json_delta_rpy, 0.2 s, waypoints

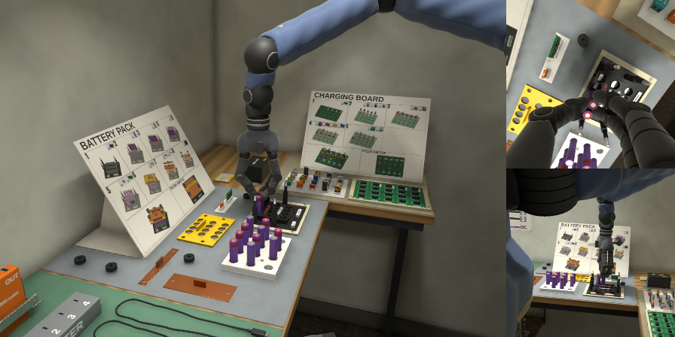R 734 -344 879, -2 0 -100, -92 -39 2, 5, tips 0 -14 177, 15 13 179, -15 14 179. Base. Camera 459 615 1320, 27 -90 -35, -96 -30 1

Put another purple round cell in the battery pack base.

{"arm": {"position": {"x": 0.1, "y": 0.0, "z": 0.1}, "grip": 0.07, "thumb": {"thumb_x": 0.0, "thumb_y": -3.5, "thumb_z": -0.6}, "index": {"index_x": 0.0, "index_y": 3.5, "index_z": -0.5}, "middle": {"middle_x": 0.0, "middle_y": 3.6, "middle_z": -0.5}}}
